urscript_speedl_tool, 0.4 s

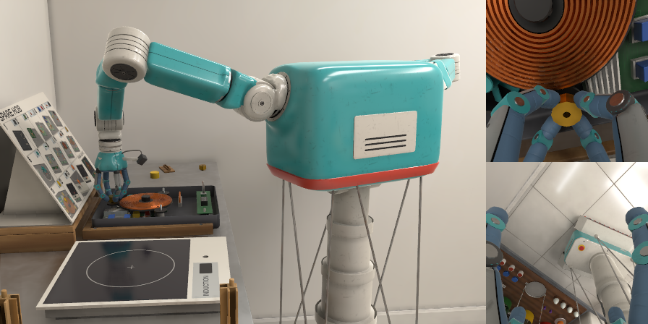R 393 369 1865, 0 100 -1, 7 -1 -100, 126, tips 0 -73 123, 72 0 123, 0 72 123, -72 0 123. L -356 434 1389, -2 100 -1, 59 0 -81, 20, tips 0 17 123, 18 0 123, 0 -16 122, -16 0 123. Base. Camera 1296, 0 24 97, 100 0 0

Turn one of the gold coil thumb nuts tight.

speedl(in_tool([0.000, 0.000, 0.000, 0.00, 0.00, 0.00]), a=5) # right
rq_move(0) # right
set_thumb([0.000, 0.000, 0.000]) # right
set_index([0.000, 0.000, 0.000]) # right
set_middle([0.000, 0.000, 0.000]) # right
set_ring([0.000, 0.000, 0.000]) # right
speedl(in_tool([0.001, 0.001, 0.002, 0.00, -0.01, -0.09]), a=5) # left
rq_move(206) # left
set_thumb([0.000, 0.048, 0.022]) # left
set_index([0.072, 0.005, 0.039]) # left
set_middle([0.003, -0.061, 0.033]) # left
set_ring([-0.071, 0.005, 0.043]) # left
set_base([0.000, 0.000, 0.000])
